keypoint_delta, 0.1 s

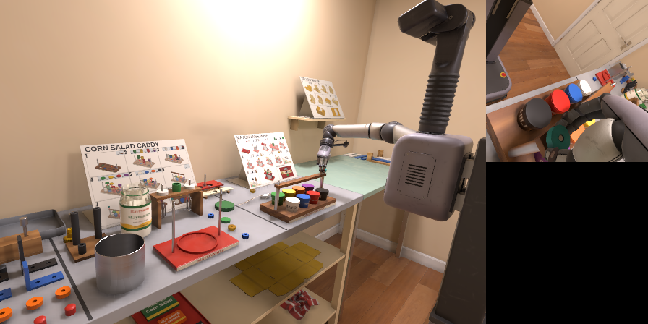R 405 313 1269, 0 100 0, -50 0 -87, 21, tips 12 21 104, 19 55 105, 6 55 105, -8 36 47. Base. Camera 1317, 1 23 97, 100 -6 0

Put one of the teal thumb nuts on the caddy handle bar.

R501502501503499478498499521t503520494i499489496m500491496r500499501 B500500500
